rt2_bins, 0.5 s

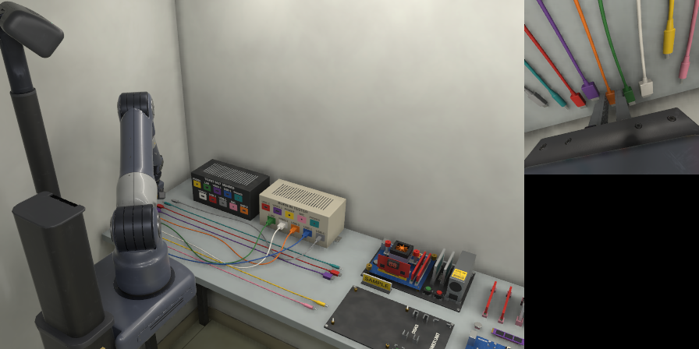R 443 378 814, 0 25 -97, -100 2 0, 15. Base. Camera -652 -841 1825, 74 47 -48, 54 -84 -1

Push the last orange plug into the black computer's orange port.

0 131 119 153 130 128 107 255 128 128 128
